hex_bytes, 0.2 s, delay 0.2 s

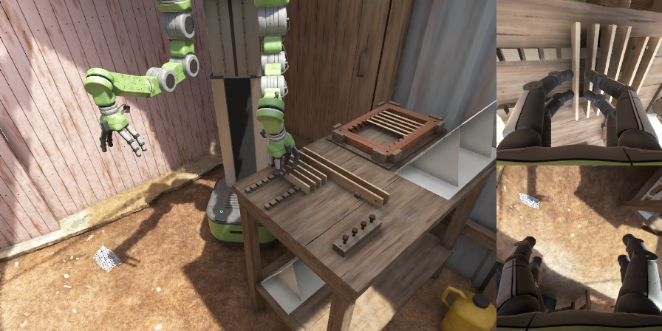R -502 583 948, 0 100 0, 96 0 -29, 126, tips 18 -74 147, 18 74 147, -18 74 147, -18 -74 147. L 90 659 880, 21 96 16, 77 -26 58, 16, tips 19 16 146, 18 -16 147, -18 -16 147, -18 16 146. Base. Camera 722, -4 59 81, 100 7 0

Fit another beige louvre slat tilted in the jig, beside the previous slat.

8008008008008008000008008008008008008008008008008008008007F07E5854800800800DEA800800800800800800800800800800800800800800800
